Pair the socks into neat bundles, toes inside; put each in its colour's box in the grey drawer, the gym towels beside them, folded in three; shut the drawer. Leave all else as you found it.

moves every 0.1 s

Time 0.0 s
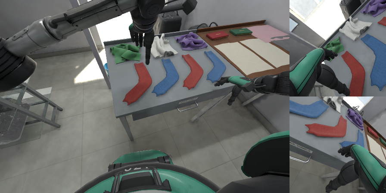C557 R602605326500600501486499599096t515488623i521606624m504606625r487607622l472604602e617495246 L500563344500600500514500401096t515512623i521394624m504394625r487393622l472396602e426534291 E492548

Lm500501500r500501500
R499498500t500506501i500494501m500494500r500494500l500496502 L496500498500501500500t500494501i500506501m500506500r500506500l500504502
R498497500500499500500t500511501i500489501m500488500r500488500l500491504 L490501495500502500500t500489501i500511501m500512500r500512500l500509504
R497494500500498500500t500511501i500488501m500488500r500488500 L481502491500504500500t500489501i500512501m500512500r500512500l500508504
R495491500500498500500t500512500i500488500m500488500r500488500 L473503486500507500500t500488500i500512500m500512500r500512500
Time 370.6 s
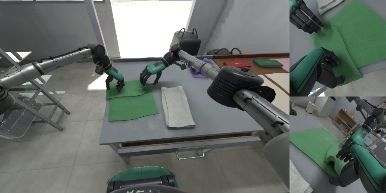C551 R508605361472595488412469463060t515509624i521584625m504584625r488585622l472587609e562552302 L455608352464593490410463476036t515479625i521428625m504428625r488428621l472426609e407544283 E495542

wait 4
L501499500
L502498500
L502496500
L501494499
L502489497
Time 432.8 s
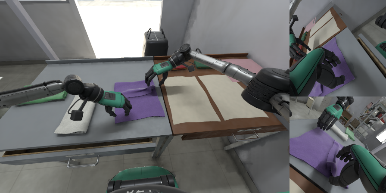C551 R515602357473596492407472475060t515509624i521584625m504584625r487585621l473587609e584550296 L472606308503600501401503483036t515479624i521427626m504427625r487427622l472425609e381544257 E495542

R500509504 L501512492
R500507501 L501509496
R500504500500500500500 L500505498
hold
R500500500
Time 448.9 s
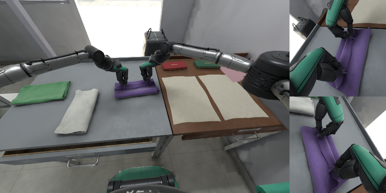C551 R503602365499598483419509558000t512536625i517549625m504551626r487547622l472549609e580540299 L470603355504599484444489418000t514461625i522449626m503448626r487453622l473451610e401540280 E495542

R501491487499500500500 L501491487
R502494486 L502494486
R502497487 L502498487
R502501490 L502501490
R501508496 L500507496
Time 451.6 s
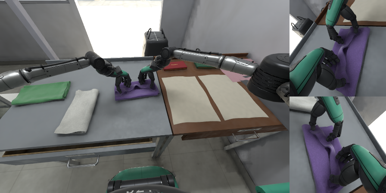C551 R503606361499598482419510558050t515514625i521579625m504579625r488580622l472582609e583541298 L471607351504599483444489418050t515486624i521420625m504421625r488421622l473418609e399542278 E495542

R500498499 L500498500
R500495500 L500494500
R500490500 L500490500
R500486500 L500487499e498493499
R500485500501500500500 L500485499e498491499
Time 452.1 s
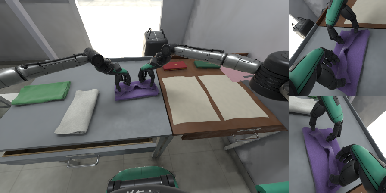C551 R503601361499598482419509558050t515514625i521579625m504579625r488580622l472582609e583539298 L471603351504599484445489418050t515486624i521420625m504421625r488420622l473418609e398541278 E495542

R500490499502501501500 L499489498502499500500
R501495497503502501500 L499495497503498499500
R502497495505503502500 L498497495506496499500
R502496494508504503500 L498497493508495499500
R503497493509506504500 L497497491510494498500
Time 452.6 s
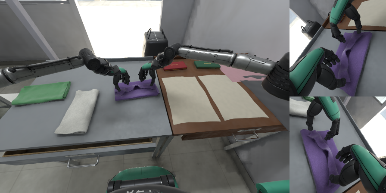C551 R504599359494600492422500563050t515514625i521579625m504579625r488580622l472582609e589537296 L470600349507600494450498414050t515486624i521420625m504421625r488420622l473418609e394539274 E495542

R503498492510507505500 L497498491512494498500
R504500491511506505500 L497500491512494498500
R503501491511506505500 L498502491512494498500
R503505493509506505500 L498505492511494499500
R503509494508505504500 L498508494509495499500
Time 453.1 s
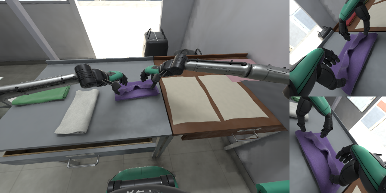C551 R505600356485598512431481570050t515514625i521579625m504579625r488580622l472582609e599538290 L469601345509598516460519410050t515486624i521420625m504421625r488420622l473418609e387543267 E495542

R502509496506503502500 L499508496506497499500
R501506497504502502500 L500507497504498499500
R500503499
hold
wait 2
L500500500
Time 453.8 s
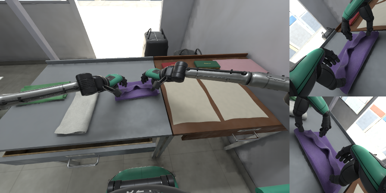C551 R506602355483597517433476570050t515514625i521579625m504579625r488580622l472582609e601541287 L468603345510597521463524410050t515486624i521420625m504421625r488420622l473418609e386546264 E495542

Rt500498500i500502500m500503500r500503500l500502500 L500500500501500500500t500503500i500497500m500497500r500497500l500497500
R499500500500501500500t500494500i500506500m500506500r500506500l500505500 L501500500t500506500i500494500m500494500r500494500l500494500
R498501500501501500500 L503500501501499500500
R496501500502501501500l500503500 L506501502502498499500
R495502500502502502500l500501500 L508502502503498499500
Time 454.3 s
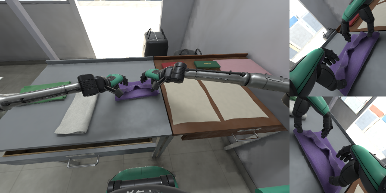C551 R505603355483597519434475571061t515509625i521585625m504585625r488585622l472587609e600543288 L470604345510597524464526410061t515491624i521415625m504415625r488415622l472412609e387547265 E495542

R494502502503502503500 L509502503503498499500e505504506
R493503503503503503500e497508501 L510502505504497499500
R494503504504503503500 L508502507505497498500
R494502505504503503500 L507502508505497498500
R496502507503503503500 L503502509504497498500
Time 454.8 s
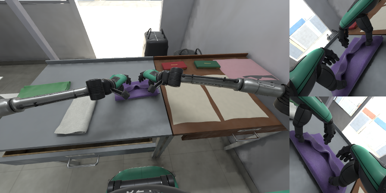C551 R501604357479595525439467572062t515508625i521585625m504585625r488585622l472588609e599547288 L474605349511594531469533411062t515492624i521415625m504415625r488415622l472412609e390551267 E495542

R497502509502503502500 L502501510
R498502510502502501500 L500501512502499500500
R499501511502502501500 L500501512502499500500
R500500511 L500501511
R500500511501501501500 L499500511501500499500
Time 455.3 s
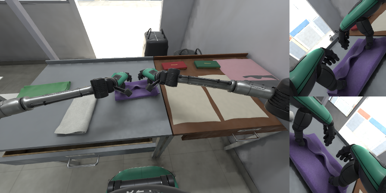C551 R500605363478593529443464574062t515508625i521585625m504585625r488585622l472588609e597550289 L475606355511593535472536411062t515492624i521415625m504415625r488415622l472412609e393553270 E495542

R500499511 L497499512
R501499511 L497499511
R501499511 L497499511
R501499510 L497500511
R500499510 L496500511
